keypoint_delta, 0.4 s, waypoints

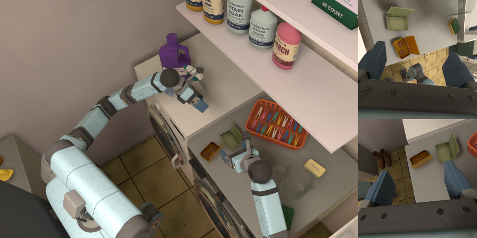R 95 1015 506, -39 55 74, 90 7 42, 82. L -22 991 726, 66 71 -25, 20 -48 -85, 94. Camera 1275, -10 83 55, 99 11 0

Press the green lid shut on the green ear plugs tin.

R528601596511530482509519487 L634573539468502470448527447
